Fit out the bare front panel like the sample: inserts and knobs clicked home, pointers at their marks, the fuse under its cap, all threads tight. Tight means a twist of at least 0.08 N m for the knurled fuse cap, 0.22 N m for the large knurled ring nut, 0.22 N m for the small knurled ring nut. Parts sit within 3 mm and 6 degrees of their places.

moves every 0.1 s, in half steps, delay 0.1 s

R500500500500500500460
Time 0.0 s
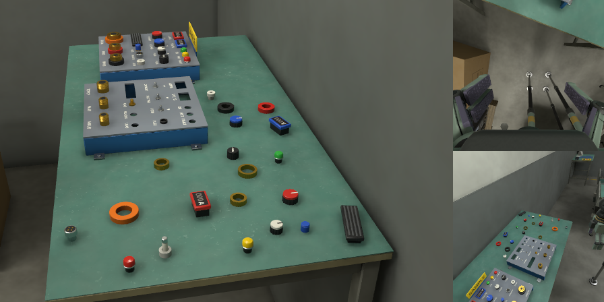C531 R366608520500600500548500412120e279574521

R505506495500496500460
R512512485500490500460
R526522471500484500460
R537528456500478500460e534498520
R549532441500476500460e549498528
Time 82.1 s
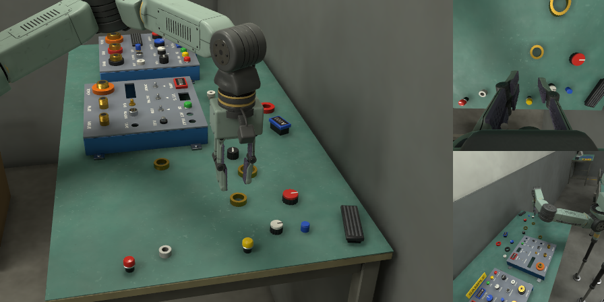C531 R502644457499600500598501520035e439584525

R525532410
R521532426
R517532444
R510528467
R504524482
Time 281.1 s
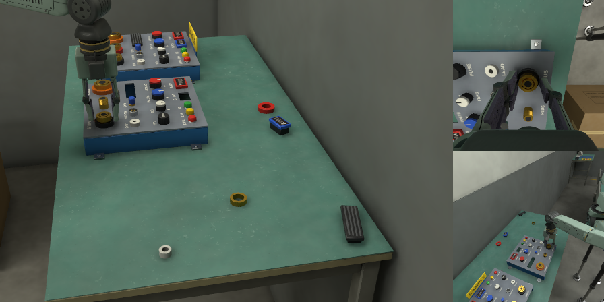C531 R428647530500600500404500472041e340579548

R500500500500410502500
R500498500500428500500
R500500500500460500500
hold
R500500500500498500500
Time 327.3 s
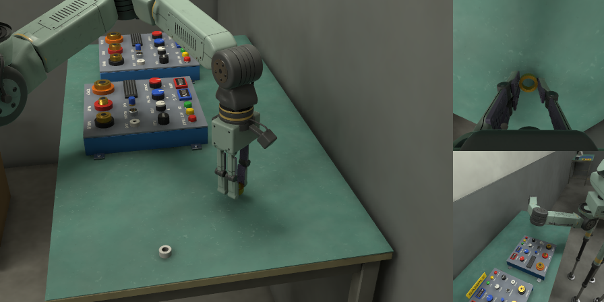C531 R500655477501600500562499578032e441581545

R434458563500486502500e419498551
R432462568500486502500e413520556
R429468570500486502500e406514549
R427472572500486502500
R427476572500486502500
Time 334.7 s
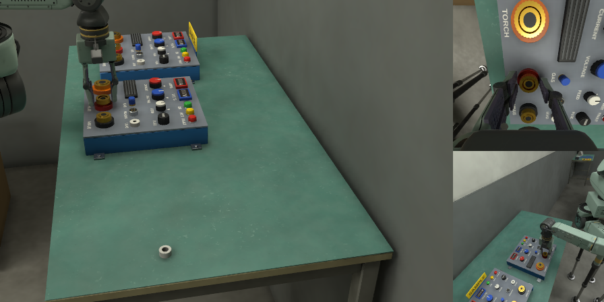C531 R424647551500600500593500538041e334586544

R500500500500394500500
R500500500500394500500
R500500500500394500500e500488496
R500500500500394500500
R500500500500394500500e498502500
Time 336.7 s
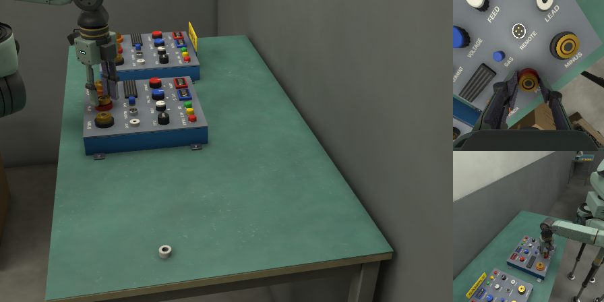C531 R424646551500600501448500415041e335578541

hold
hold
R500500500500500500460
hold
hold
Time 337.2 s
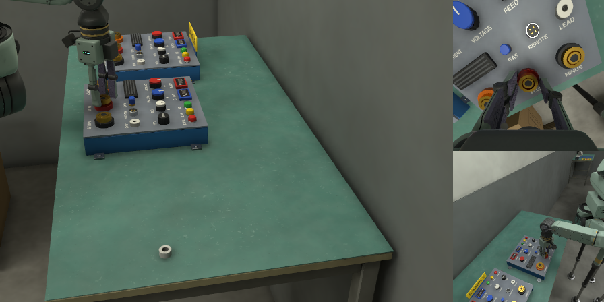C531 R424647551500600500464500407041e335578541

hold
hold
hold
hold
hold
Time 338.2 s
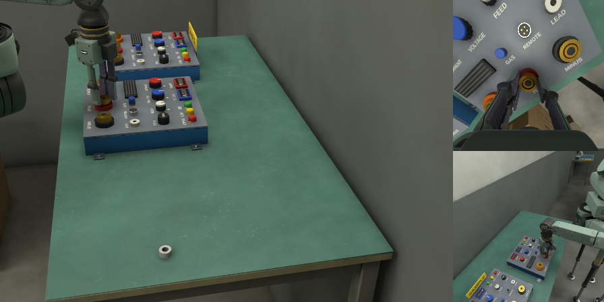C531 R424646551500600500439500421032e334582543

R500500500500606498500e496548514
R500500500500608500500
R500500500500608500500
R500500500500606498500
R500500500500608498500
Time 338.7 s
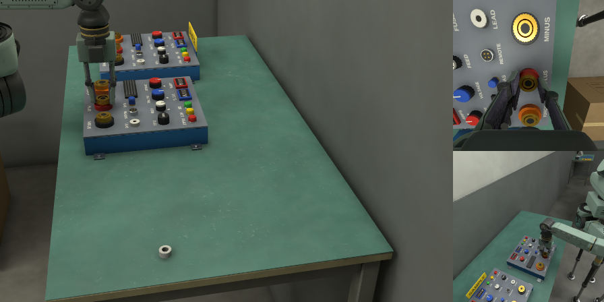C531 R424647551500600500400500506032e334592546

R500500498500608500500
R500500498500606500500
R500500500500604498500e502518502
R498500500500606500500e496500498
R498500500500606500500
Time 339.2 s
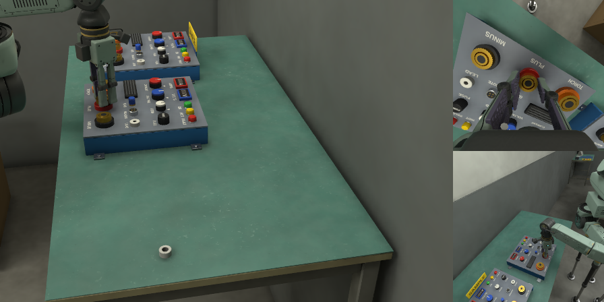C531 R425647551500600500442500582032e335598547

R498500500500608500500e502502500
R498500500500606500500e500492498
R498500500500606500500
R498500500500608500500e502514502
R498500500500606500500e500492498
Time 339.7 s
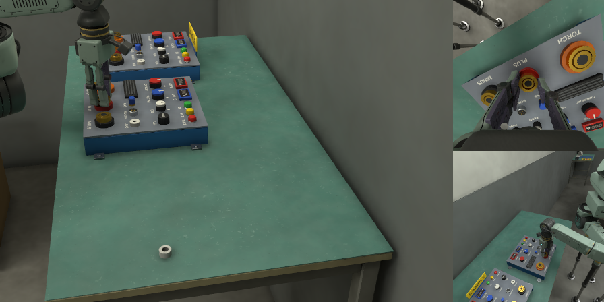C531 R425647551501600500536500593032e335599547

R498500500500608500500
R498500500500606500500e500502500
R498500502500608500500e498486496
R498500502502606500500
R498500502502606500500e502510502
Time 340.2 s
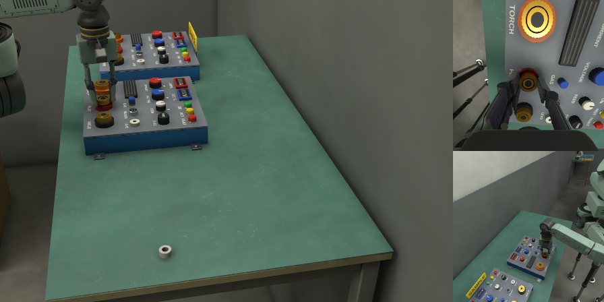C531 R425647551500600499598500521032e335598547

R498500502500606500500e498492498
R498500502500606500500
R500500502500608500500
R500500502500604500500
R500500502500588500500
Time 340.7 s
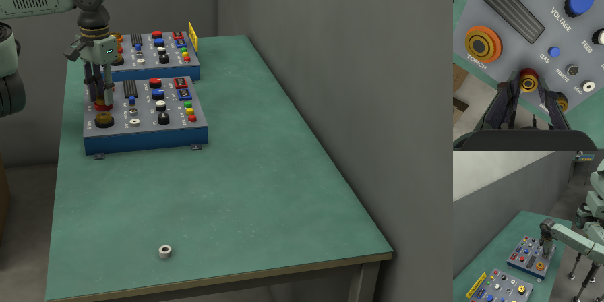C531 R424647551500600500571500430032e335601548

R500500502500570498500
R500500502500540498500
hold
hold
hold
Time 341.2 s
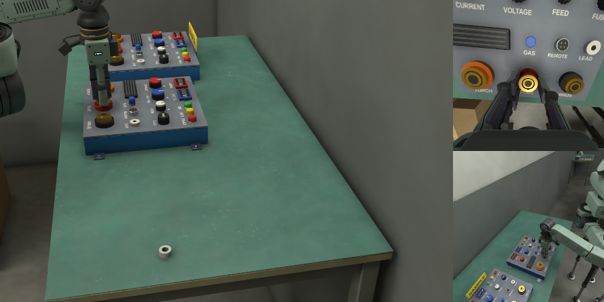C531 R424647551500600500527500404032e336605549

R500500502500498500510
R500500502500498500509
hold
hold
R500500500500484500500
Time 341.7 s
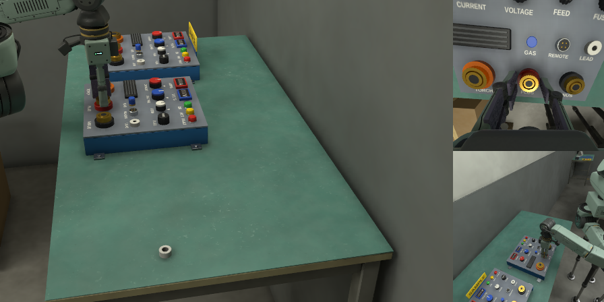C531 R424647551500600500527500404042e336605549

R500500500500456500500e496480496
R500500500500428500500
R500500500500410500500
R500500498500398500500
R500500498500394500500
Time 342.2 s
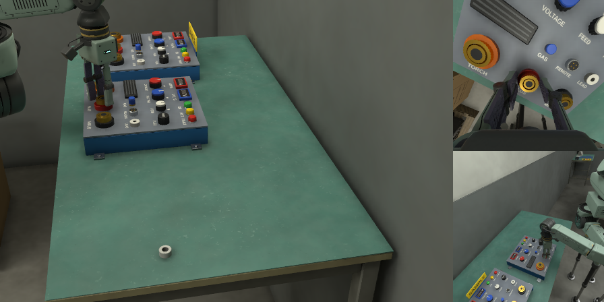C531 R424647551500600500575500434041e335600548

R500498500500394500500
R500500500500392500500
R500500500500394500500
R500500500500394500500
R500500502500392500500
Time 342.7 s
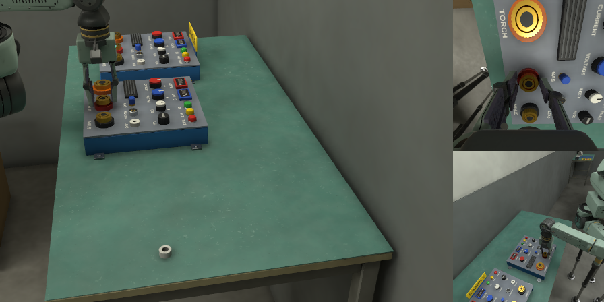C531 R424647551500600500597500526041e335591546

R500500500500394498500
R500500500500394498500e500458484
R500498500500394500500
R500498500500392500500e501470490
R500500500500394500500e498496498
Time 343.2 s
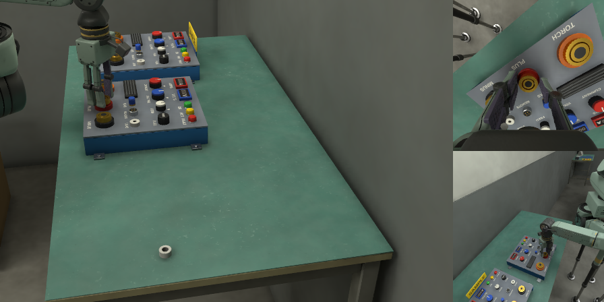C531 R424647551500600500522500598041e335579542

R500502500500394500500
R500500500500392500500e496502500
R500498500500392500500e498500500
R500500500500394500500e496506502
R500500500500394500500e498502500
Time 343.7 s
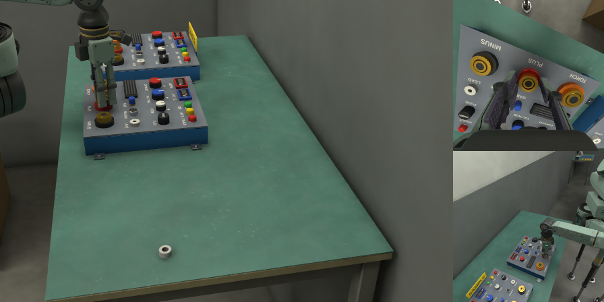C531 R424647551500600500438500579041e335579542

R500500500500392500500e498502500
R500500500500392500500e498500500
R500500500500394500500e500492498
R500500500500394500500e500504502
R500500500500394500500
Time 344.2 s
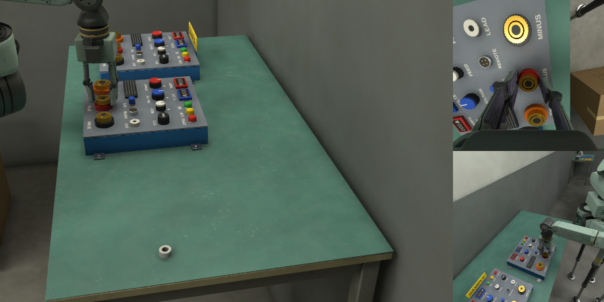C531 R424647551500600500402500481041e334579542

R500500500500394500500e500504502
R500500500500392500500e500504502
R502500500500402500500
R500500500500418500500
R500500500500444500500
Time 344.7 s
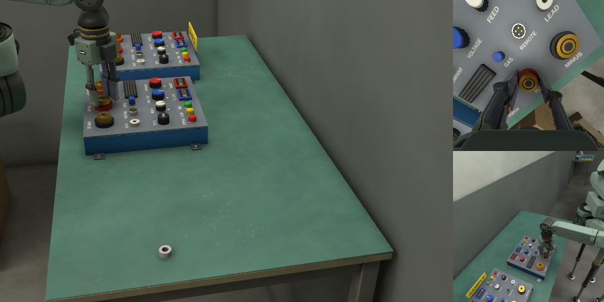C531 R424647551500600500454500411041e335576540

R500500500500476500500
R500500500
hold
R500500500498500500460
hold
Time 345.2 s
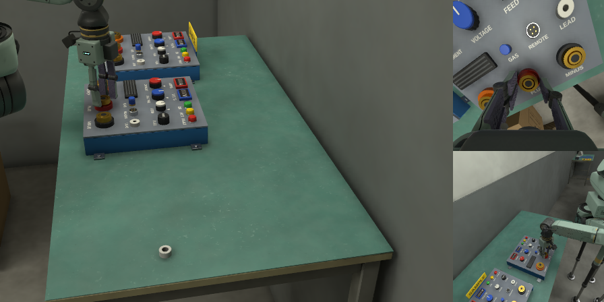C531 R424647551500600500464500407039e335574540

R500500500500500500500
hold
hold
hold
hold
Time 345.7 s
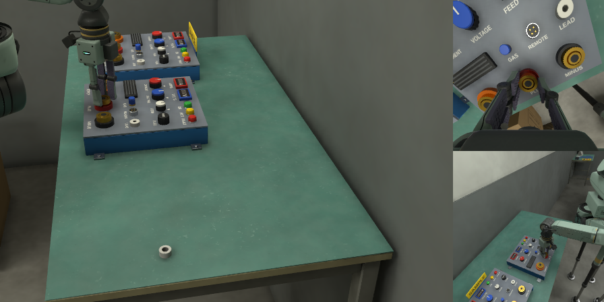C531 R424647551500600500464500407032e335574540

hold
R500500502500516500500
R500500502500544500500
R500500500502572498500e495536511
R500500500500594498500
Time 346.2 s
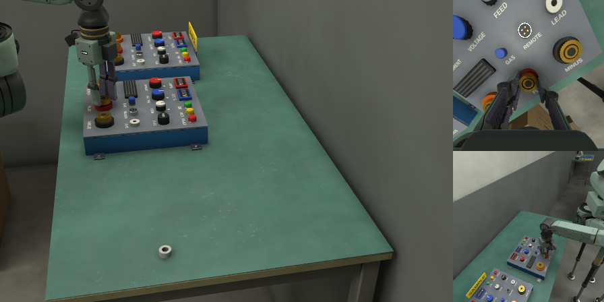C531 R424647551500600500438500421032e335578541

R500500500500602500500
R500500500500606498500
R500500500500608498500
R500500500500608500500
R500500500500608500500e499542512
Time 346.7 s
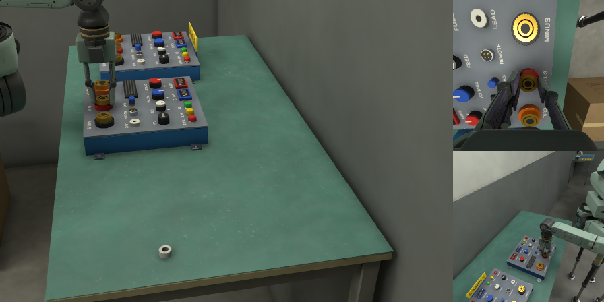C531 R424647551500600500400500496032e334587544

R500500500500606498500
R500500500500606498500
R500500500500608500500
R500500500500608500500
R500500500500606500500e502518504
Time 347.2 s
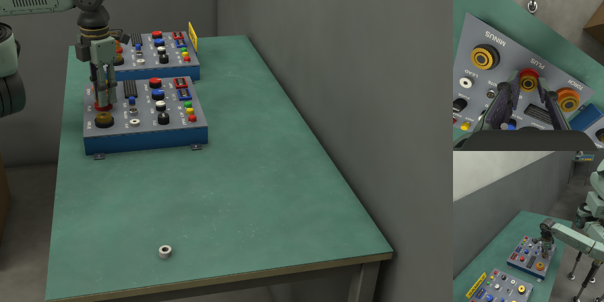C531 R424647551500600500450500586032e335598547

R500500500500608500500e500500500
R498500500500608500500
R498500500500606500500e498506500
R498500500500606500500e496488496
R498500500500606500500
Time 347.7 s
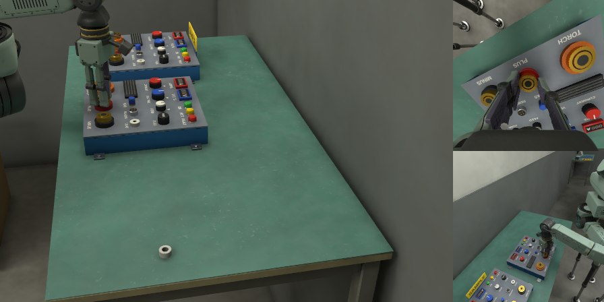C531 R425647551500600500545500589032e335598547

R498500500500606500500e500504500
R498500500500608500500e498494498
R498500500500606500500
R498500500500606500500e500512502
R498500500500608500500e500492498
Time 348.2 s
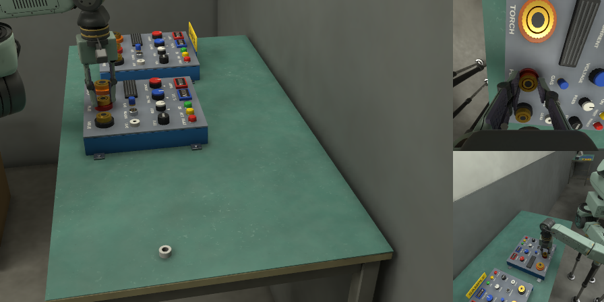C531 R425647551500600500599500512032e335600548

R498500500500606500500e498492498
R498500502500606500500
R498500502500608500500e498494498
R498500502500606500500e495488495
R498500502500596500500
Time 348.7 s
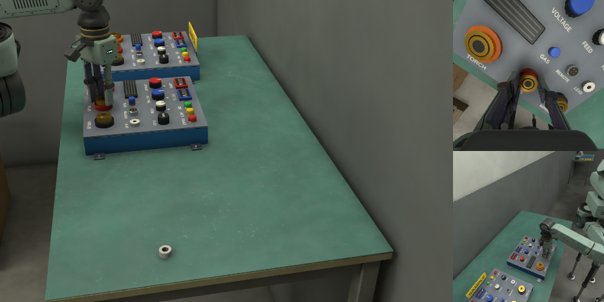C531 R425647551500600500572500430032e335599548

R500500502500582500500
R500500502500556500500
R500500502500524498500
R500500502500506498500
hold
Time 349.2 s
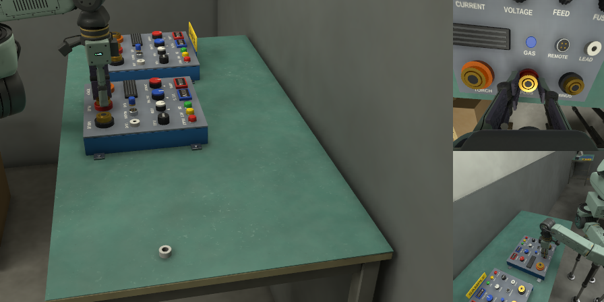C531 R424647551500600500527500404032e336602548

hold
R500500502500498500510
R500500502500498500509
hold
hold
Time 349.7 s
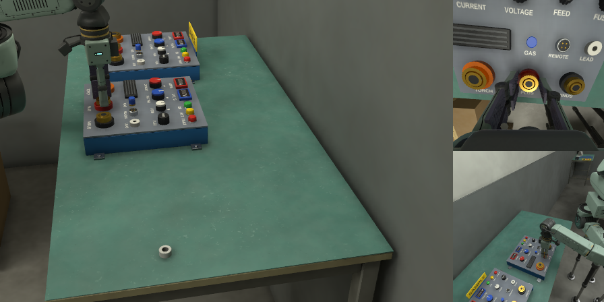C531 R424647551500600500527500404040e335602548

R500500500500484500500
R500500500500456500500
R500500500500430500500
R500500498500408500500
R500500500500396500500
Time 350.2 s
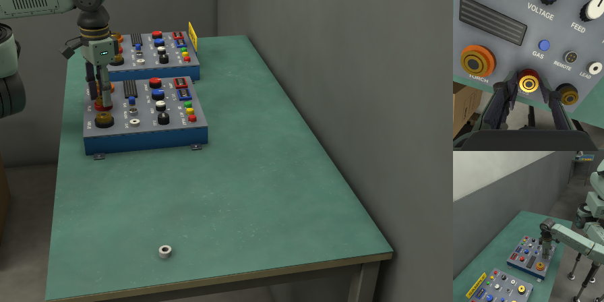C531 R424647551500600500561500421041e335599548

R500500500500394500500
R500500500500394500500
R500500500500394500500
R500500500500394500500e497458488
R500500500500392500500
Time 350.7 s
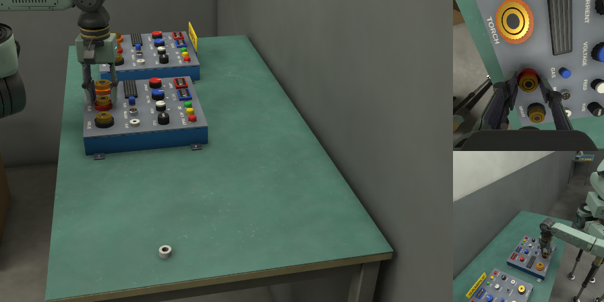C531 R424647551500600500600500507041e335591545

R500500500500394500500
R500500500500394498500
R500498500500394498500
R498498500500394500500e499484494
R500500500500392500500e500494498
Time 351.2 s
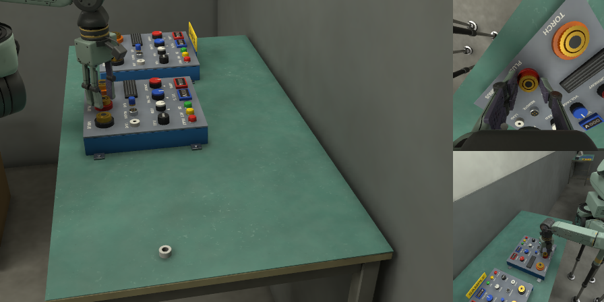C531 R424647551500600500549500587041e335580542

R502502500500396500500e500510504
R500500500500394500500e498502500
R500498500500394500500e502488496
R498500500500392500500e498500500
R500500500500392500500e498502500
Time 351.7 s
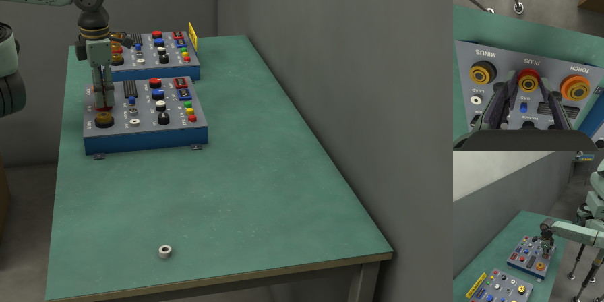C531 R424647551500600500445500584041e335579542

R500500500500394500500e496508502
R500500500500394500500e500500500
R500500500500396500500e500506502
R500500500500392500500e500500500
R500500500500392500500e500498500
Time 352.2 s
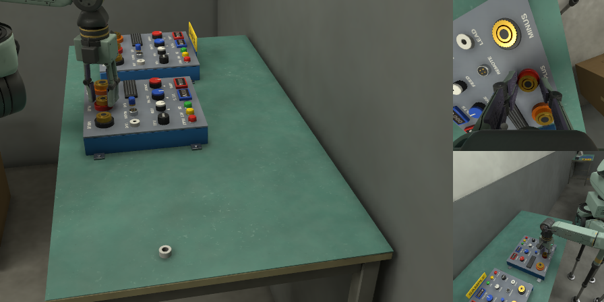C531 R424647551500600500400500501041e334580542

R500500500500394500500e502502502
R500500500500394500500
R500500500500392500500e500496498
R500500500500402500500e500504502
R502500500500420500500
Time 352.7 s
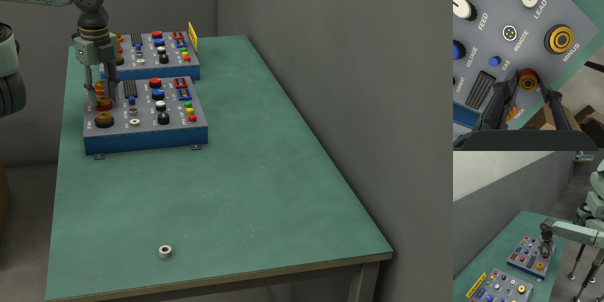C531 R424647551500600500436500423041e335579541

R500500500500446500500
R500500500500474500500
hold
hold
R500500500500500500460
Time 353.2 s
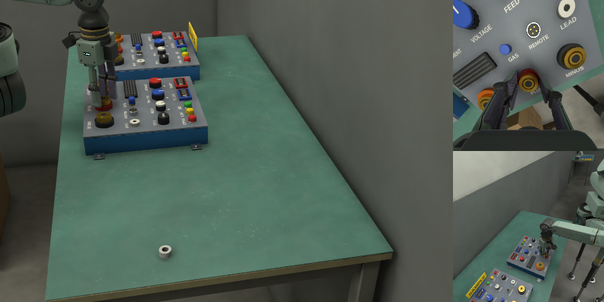C531 R424647551500600500465500406041e335577541

hold
hold
hold
hold
hold
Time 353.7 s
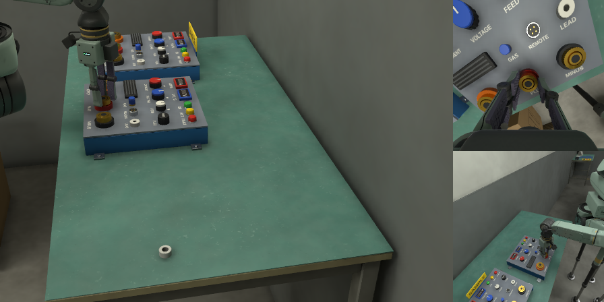C531 R424647551500600500465500406032e335577541

hold
hold
R500500500500516500500
R500500500500544500500
R500500500500572500500
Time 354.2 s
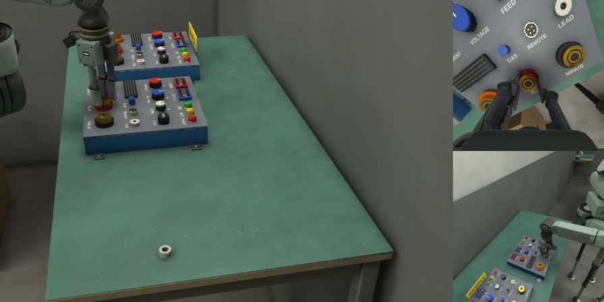C531 R424647551500600500457500410032e335577541

R500500500500592500500e492542513
R500500500500602500500
R500500500500606500500
R500500500500608500500
R500500500500606500500
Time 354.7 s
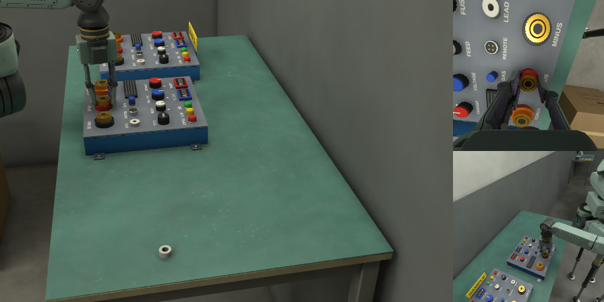C531 R424647551500600500403500476032e334587544

R500500500500606500500
R500500500500606500500e501540510
R500500500500608500500
R500500500500608500500
R500500500500604500500
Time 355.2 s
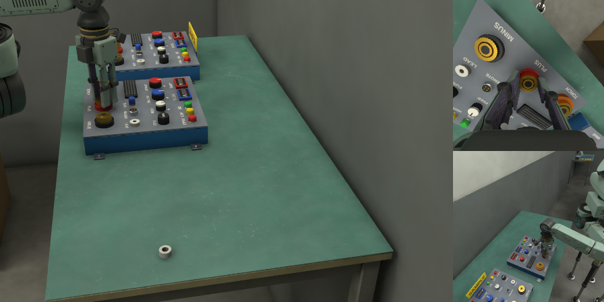C531 R425647551500600500434500575032e335598547

R500500500500604500500e500498500
R498500500500608500500
R498500500500606500500e500506500
R498500500500604500500e498488496
R498500500500606500500
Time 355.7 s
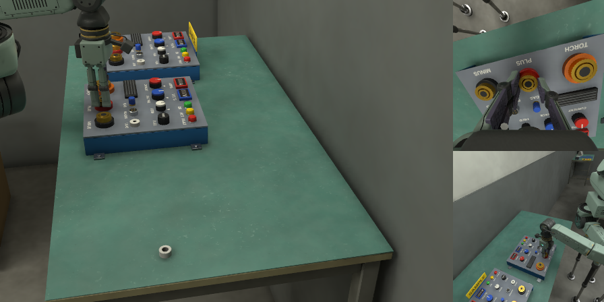C531 R425647551500600500515500599032e335600548

R498500500500608500500
R498500500500606500500e502498500
R498500500500606500500e496482496
R498500500502606500500
R498500500502604500500e498496498
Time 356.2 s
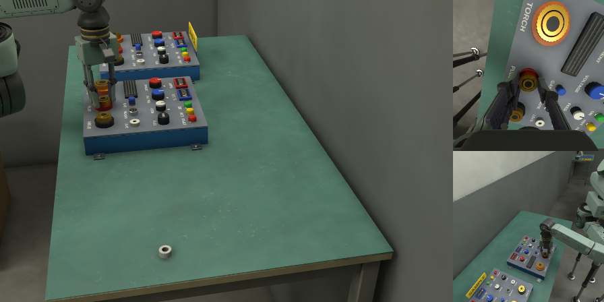C531 R425647551500600500594500533032e335599548

R498500502500600500500e500492498
R498500502500592500500
R498500502500584500500
R498500502500574500500e500512502
R500500502500566500500e496480496
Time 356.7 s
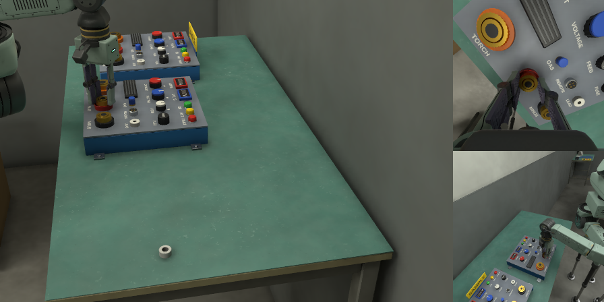C531 R425647551500600500591500459032e335600548

R500500502500562500500
R500500502502560500500e498500500
R498500500502554500500
R498500500500546500500
R498500502500532500500
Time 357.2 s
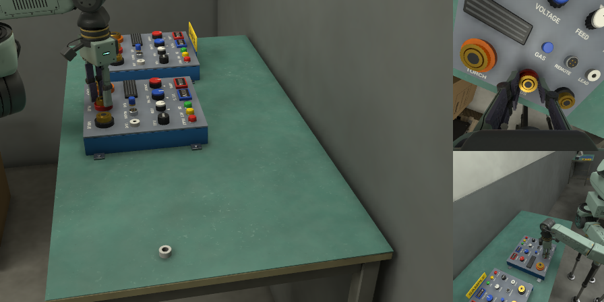C531 R425647551500600500560500420032e335599548

R500500502500516500500
hold
hold
R500500502500502500511
hold
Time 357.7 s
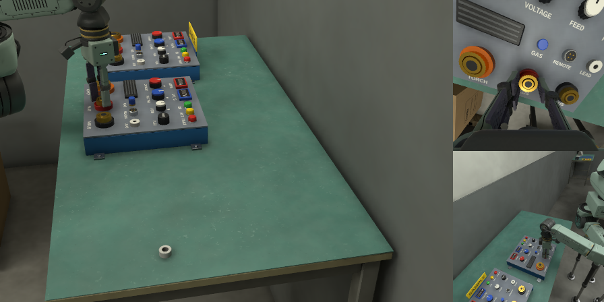C531 R424647551500600500552500414032e335601548

hold
hold
hold
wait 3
R500486500
R500468500
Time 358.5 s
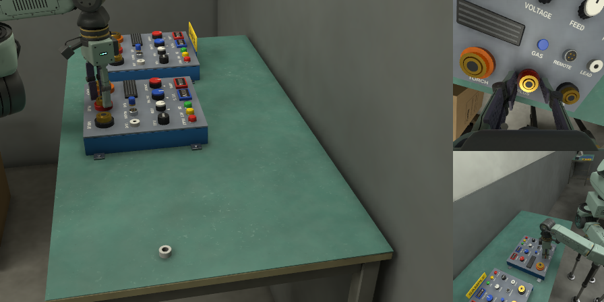C531 R424647551500600500551500414043e335601548

R500448498
R498434498e505454495
R496426496e498426482
R495426491e497426477
R494428485e498448482
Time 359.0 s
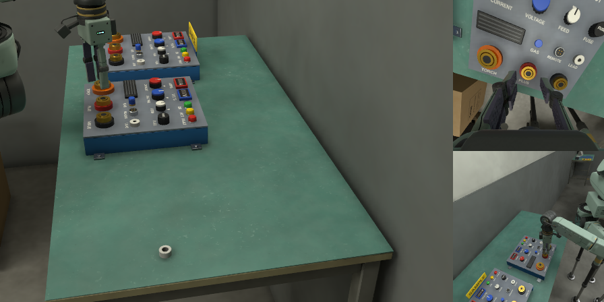C531 R424633550500600500551500414043e336590546

R494434485e499466488
R493450487e501476492
R495464489e501482494
R497482494
hold
